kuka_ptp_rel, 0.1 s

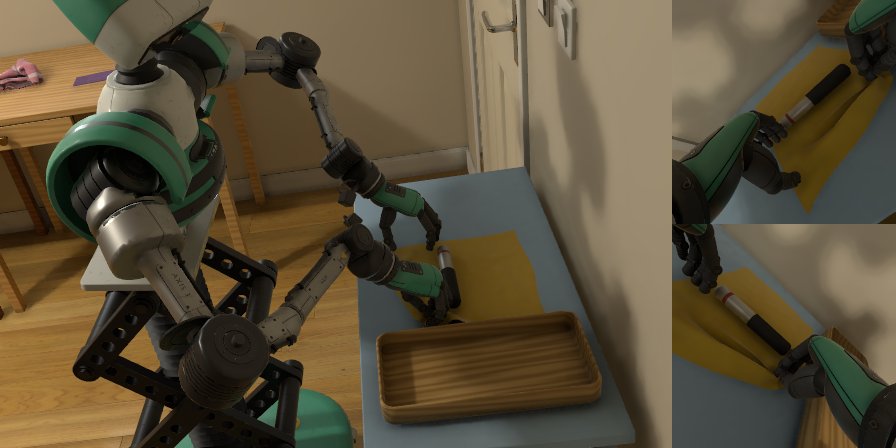R joints 49 49 -76 118 17 -65 67, 446 -92 775, 4 2 -100, 98 19 4, 0, tips 13 52 119, 22 54 125, 3 58 125, -12 50 122, -28 52 109. L joints 67 51 -94 123 19 -68 82, 428 100 787, 2 -1 -100, -99 11 -2, 57, tips 15 -11 124, 21 -83 125, 4 -83 126, -13 -81 122, -28 -85 110. Torso joints 249. Base. Camera 474 -1119 1673, -12 82 -55, 99 4 -16

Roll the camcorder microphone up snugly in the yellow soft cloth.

L: PTP_REL {A1 0.00, A2 0.17, A3 0.04, A4 0.48, A5 -0.02, A6 -0.31, A7 0.07}
L: GRIP(59.9)
